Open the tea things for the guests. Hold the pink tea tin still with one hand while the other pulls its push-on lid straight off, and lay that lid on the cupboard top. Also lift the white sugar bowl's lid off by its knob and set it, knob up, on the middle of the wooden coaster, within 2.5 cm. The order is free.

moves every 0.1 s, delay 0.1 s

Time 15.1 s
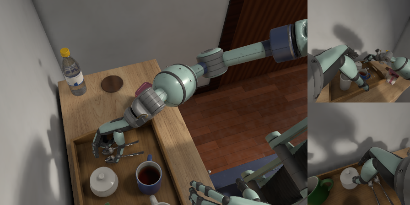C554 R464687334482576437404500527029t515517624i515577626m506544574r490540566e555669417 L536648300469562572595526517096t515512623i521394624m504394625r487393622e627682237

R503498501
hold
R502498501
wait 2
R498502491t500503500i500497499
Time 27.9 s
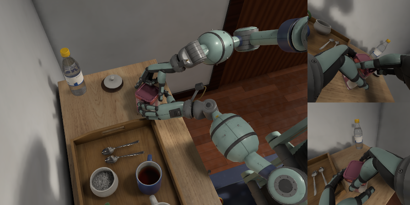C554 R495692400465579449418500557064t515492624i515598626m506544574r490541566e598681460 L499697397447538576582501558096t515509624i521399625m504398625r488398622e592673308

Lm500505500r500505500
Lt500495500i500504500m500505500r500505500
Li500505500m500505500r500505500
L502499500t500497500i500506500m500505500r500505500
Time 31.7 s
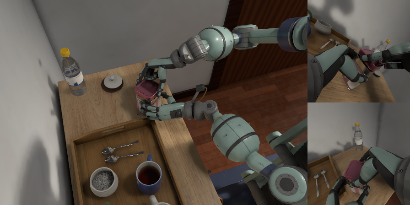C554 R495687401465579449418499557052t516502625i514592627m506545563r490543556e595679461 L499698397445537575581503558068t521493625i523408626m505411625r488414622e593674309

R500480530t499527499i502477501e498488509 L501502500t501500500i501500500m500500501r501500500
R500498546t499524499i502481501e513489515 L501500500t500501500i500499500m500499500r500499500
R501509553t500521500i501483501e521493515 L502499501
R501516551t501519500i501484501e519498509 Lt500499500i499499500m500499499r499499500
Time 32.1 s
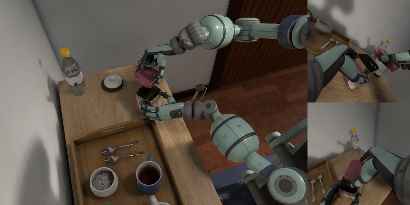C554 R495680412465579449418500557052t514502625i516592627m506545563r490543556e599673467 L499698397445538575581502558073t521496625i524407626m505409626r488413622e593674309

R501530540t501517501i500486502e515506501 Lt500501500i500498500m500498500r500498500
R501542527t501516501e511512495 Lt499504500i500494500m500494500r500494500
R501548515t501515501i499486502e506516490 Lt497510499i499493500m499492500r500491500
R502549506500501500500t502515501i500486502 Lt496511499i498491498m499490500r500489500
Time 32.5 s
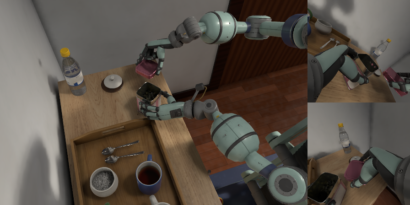C554 R495692430465579449418500557053t514501625i516594627m506545563r490543556e610675470 L499698397446538575581501558077t520497625i523404626m505407625r488411622e593674309

R502543501i500488501 Lt496511499m499490500r500490500
R502535499 Lt497509499r500490500
R501525500i500489501
R501517501t500517501i500490501
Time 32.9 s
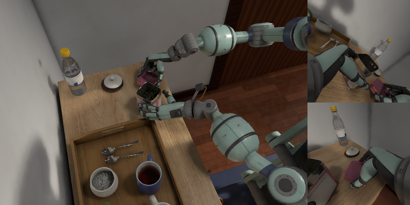C554 R495711431465579449418500557055t516499625i515593627m506545563r490543556e614681466 L499698397446538575581501558096t516511624i521399626m504395625r488397622e593674309

R502509501t500517501
Lt500499500
hold
hold
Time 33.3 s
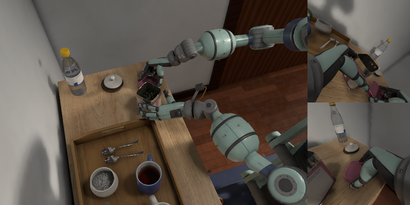C554 R495716431465579449418500557055t515499625i515592627m506545563r490543556e615682464 L499698397446538575581501558096t515513623i521399626m504394625r488394622e593674309

hold
hold
R502499500
R503498499
R503498499
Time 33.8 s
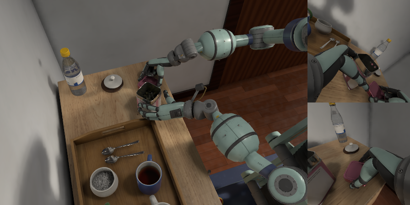C554 R495716431465579450418500557055t515499625i515592627m506545563r490543556e615683464 L499698397446538575581501558096t515512623i521399626m504394625r488394622e593674309

hold
hold
R502500501t500512501i500494501 L503495496
R502501501t500504500i500498500 L505490492
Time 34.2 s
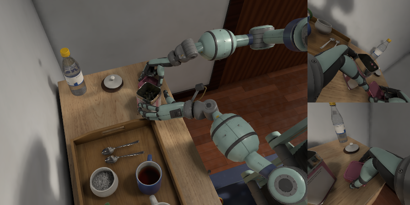C554 R495716431465579449418500557055t515499625i515592627m506545563r490543556e615683464 L499698397446538575581501558096t515512623i521399626m504394625r488394622e593674309

Rt500499500i500501500 L509486487500501501500
L512484483e496499475
Rt500500501i500502500 L515482480e496498471
R502498500i500502500 L518481478e498500470
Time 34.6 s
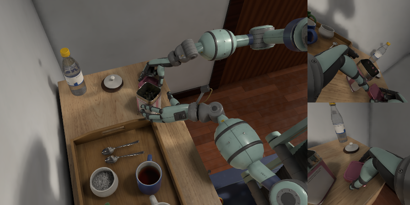C554 R495716431465579449418500557058t515496625i515593627m506545563r490543556e615683464 L503692390446537576582501558096t515512623i521399626m504394625r488394622e592675300

R502492500t500498500i500503499 L521480478e500501470
R502484500t500493498i500507498m500499504r500499503 L522478480e499497472
R504474500i500508498m500498507r500498506 L522477483e496492474
R509468499i500508498m500498508r500497507 L522478486e497492478
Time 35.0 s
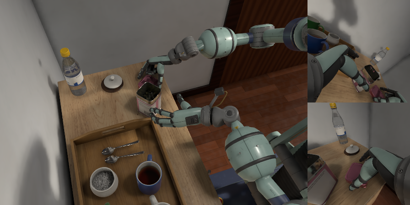C554 R496712431465579450418500557064t515492624i515598626m506544565r490542558e615682465 L512683381446537575582501558096t515512623i521399626m504394625r488394622e592675287

R518465497t500497499m500500506r500499506e497493505 L521480489e499494482
R526465496i500503499m500500504r500500504e503494505 L519482491
R529470495m500501503e505495505 L516485492
R527474495e504496504 L513488494
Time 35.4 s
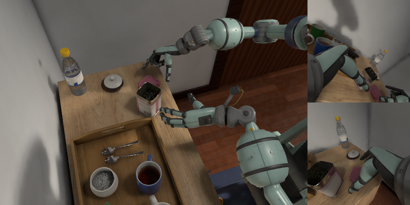C554 R504697429464579450418500558071t515488623i515605624m506543573r490540565e618678469 L520675375446537576582501557096t515512623i521399626m504394625r488394622e591673279

R523479496r500500501e501496503 L507493497
R518484496e497496502
R511491498e493497501
Re489498500
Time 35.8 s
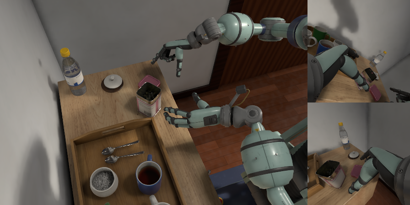C554 R512689427464579450418500558072t515488623i515605624m506544574r490540566e624677470 L522673374446537576582501558096t515512623i521399626m504394625r488394622e591672276

hold
hold
hold
hold
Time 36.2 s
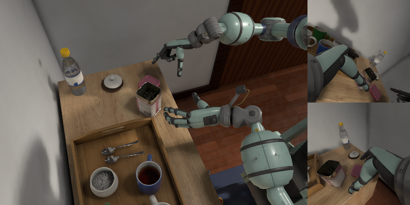C554 R512688427465579450418500557072t515488623i515605624m506544574r490540566e624677470 L522673374446537576582501557096t515512623i521399626m504394625r488394622e591673276

hold
hold
hold
hold
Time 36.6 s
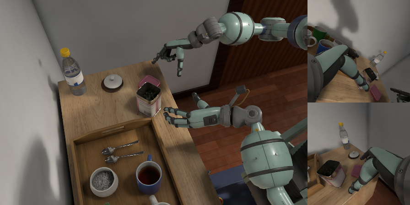C554 R512688427465579450418500557072t515488623i515605624m506544574r490540566e624677470 L522673374446537576582501557096t515512623i521398626m504394625r488394622e591673276

done
